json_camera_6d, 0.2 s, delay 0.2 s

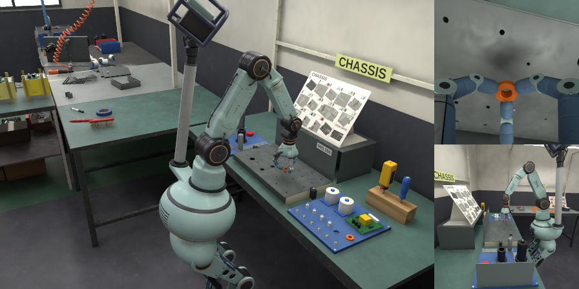R 333 126 1719, 0 90 44, -16 -44 88, 24, tips 0 -21 131, 18 10 131, -16 9 131. Base. Camera 961, 0 -89 -45
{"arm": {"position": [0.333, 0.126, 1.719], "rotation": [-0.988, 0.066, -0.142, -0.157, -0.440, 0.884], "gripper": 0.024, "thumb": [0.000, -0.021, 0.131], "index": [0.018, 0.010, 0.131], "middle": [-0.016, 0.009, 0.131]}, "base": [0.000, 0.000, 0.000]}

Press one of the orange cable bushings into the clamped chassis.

{"arm": {"position": [0.298, 0.092, 1.801], "rotation": [-0.988, 0.063, -0.144, -0.157, -0.448, 0.880], "gripper": 0.009, "thumb": [0.000, -0.016, 0.129], "index": [0.013, 0.006, 0.128], "middle": [-0.010, 0.004, 0.128]}, "base": [0.000, 0.000, 0.000]}
